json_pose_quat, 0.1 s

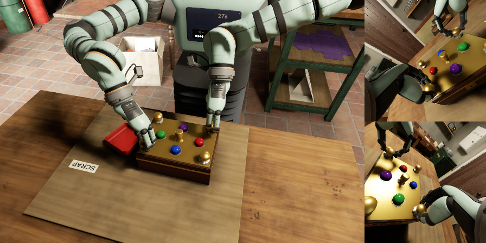R 605 -77 115, 0 -1 -100, 59 81 -1, 18, tips 11 25 104, 20 55 105, 5 55 105. L 506 73 116, 0 0 -100, -99 -17 0, 17, tips 14 -24 104, 20 -54 105, 5 -55 106. Base. Camera 946 119 558, -68 -20 -70, -26 97 -2
{"right": {"position": [0.605, -0.077, 0.115], "rotation": [0.001, -0.312, -0.950, 0.005], "gripper": 0.018, "thumb": [0.011, 0.025, 0.104], "index": [0.020, 0.055, 0.105], "middle": [0.005, 0.055, 0.105]}, "left": {"position": [0.506, 0.073, 0.116], "rotation": [0.001, 0.765, -0.644, -0.002], "gripper": 0.017, "thumb": [0.014, -0.024, 0.104], "index": [0.020, -0.054, 0.105], "middle": [0.005, -0.055, 0.106]}, "base": [0.000, 0.000, 0.000]}

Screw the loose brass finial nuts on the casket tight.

{"right": {"position": [0.604, -0.076, 0.115], "rotation": [-0.002, -0.528, -0.849, 0.003], "gripper": 0.003, "thumb": [0.015, 0.038, 0.100], "index": [0.019, 0.049, 0.103], "middle": [0.005, 0.048, 0.102]}, "left": {"position": [0.506, 0.073, 0.115], "rotation": [0.000, 0.590, -0.808, -0.002], "gripper": 0.002, "thumb": [0.014, -0.039, 0.099], "index": [0.019, -0.046, 0.103], "middle": [0.005, -0.046, 0.102]}}
